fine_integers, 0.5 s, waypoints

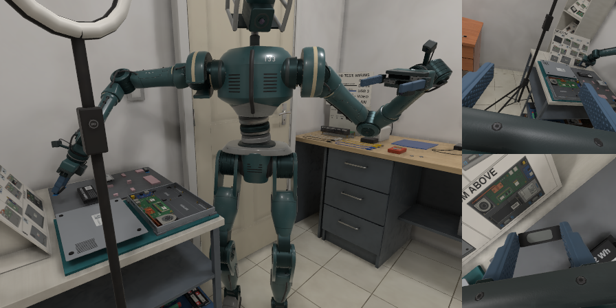R 335 -682 875, 20 -54 -82, -94 -34 0, 53. L 307 372 1216, 51 -85 -15, -84 -53 11, 110. Base. Camera 1094 91 1234, -95 -17 -27, -17 99 -2
33550,-68219,87515,22141,-15431,7017,5272,30688,37184,121643,17594,-8663,14223,11000,0,0,0

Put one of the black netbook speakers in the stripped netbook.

33537,-68216,87508,22222,-15336,7044,4298,30688,37198,121637,17593,-8662,14223,11000,696,4360,-1036
